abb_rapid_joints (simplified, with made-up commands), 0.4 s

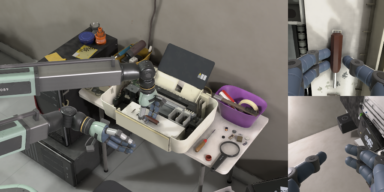R joints -33 77 54 -87 -64 -62, 642 -50 750, 84 -53 -14, 4 32 -95, 30, tips 0 -24 146, 12 23 147, -12 23 147. L joints 6 85 275 1 -82 38, 752 236 587, 6 -2 -100, -72 -70 -3, 19, tips 0 19 145, 12 -17 147, -12 -17 147. Torso joints 386. Camera 531 -1146 1964, 11 74 -67, 99 -14 0
T_ROB_R: MoveAbsJ [-32.7,76.6,53.9,-87.3,-64.0,-62.3], v10, fine, tool0;
T_ROB_R: g_MoveTo 30.0;
T_ROB_R: Set_thumb [0.0,-24.2,145.6];
T_ROB_R: Set_index [11.5,22.9,146.8];
T_ROB_R: Set_middle [-11.5,22.9,146.8];
T_ROB_L: MoveAbsJ [5.9,84.7,275.1,1.5,-81.6,38.1], v10, fine, tool0;
T_ROB_L: g_MoveTo 19.4;
T_ROB_L: Set_thumb [0.0,19.4,145.4];
T_ROB_L: Set_index [11.5,-17.0,146.9];
T_ROB_L: Set_middle [-11.5,-17.2,146.9];
Set_torso [385.7];

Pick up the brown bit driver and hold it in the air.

T_ROB_R: Set_thumb [0.0,-24.3,145.6];
T_ROB_R: Set_index [11.5,22.6,146.9];
T_ROB_R: Set_middle [-11.5,22.6,146.9];
T_ROB_L: MoveAbsJ [5.9,84.6,274.8,1.5,-81.4,38.1], v10, fine, tool0;
T_ROB_L: g_MoveTo 0.1;
T_ROB_L: Set_thumb [0.0,6.6,140.9];
T_ROB_L: Set_index [11.5,-5.1,143.5];
T_ROB_L: Set_middle [-11.5,-5.4,143.4];
